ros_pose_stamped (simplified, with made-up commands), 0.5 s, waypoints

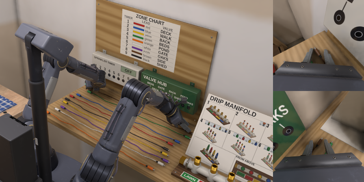R 603 -329 38, 44 -55 -71, -78 -62 0, 38. L 611 295 17, 45 55 -70, 78 -62 0, 38. Base. Camera -671 -812 1026, 73 46 -52, 57 -82 7
right_pose: {position: {x: 0.6033, y: -0.3293, z: 0.0383}, orientation: {x: 0.833, y: -0.400, z: 0.345, w: 0.166}}
right_gripper: {position: 0.0380}
left_pose: {position: {x: 0.6112, y: 0.2947, z: 0.0171}, orientation: {x: -0.831, y: -0.401, z: -0.348, w: 0.166}}
left_gripper: {position: 0.0380}
base: {forward: 0.0000, left: 0.0000, turn_left: 0.000}

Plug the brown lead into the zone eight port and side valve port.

right_pose: {position: {x: 0.6033, y: -0.3294, z: 0.0382}, orientation: {x: 0.833, y: -0.400, z: 0.345, w: 0.166}}
left_pose: {position: {x: 0.6117, y: 0.2955, z: 0.0140}, orientation: {x: -0.832, y: -0.402, z: -0.345, w: 0.164}}
left_gripper: {position: 0.0000}
base: {forward: 0.0001, left: 0.0000, turn_left: 0.000}
